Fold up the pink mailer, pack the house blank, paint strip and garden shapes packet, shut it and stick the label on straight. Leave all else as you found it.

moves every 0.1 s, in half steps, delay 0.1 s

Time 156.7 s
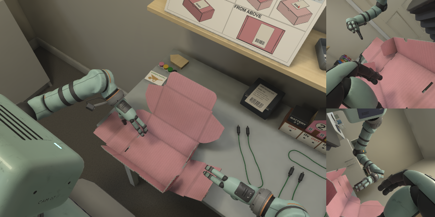C557 R531666305467578553425444535059t513503605i517575605m504576605e555662207 L470695359525595481424532557071t513506604i517423606m504421605e379679356

R409462559485504486500 L472496560483502473500i500501499m500505500
R410490561485504486500 L484506559483502473500t500495500i500503500m500503500
R415514560485504486500 L495512558484502475500t500495500
R424536555485506486500 L505518554484502475500t500495500
R437556549484506485500 L514524549486500473500i500502500m500501500
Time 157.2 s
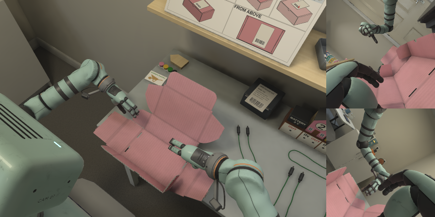C557 R508667321481589541420462546060t513503605i517575605m504576605e564655230 L468697375548581466437559551057t513497604i517427605m504427605e381681355

R454570539484504485500e487532574 L522530533486500473500t501483500i500511500m500506500
R467578529485504486500 L526536518484502475500t500499500i500501500m500501500
R478582521484504485500 L535524494490500483500t500501500i500498500m500499500
R488582514484504485500 L544506473
R491578509484504485500 L531498475
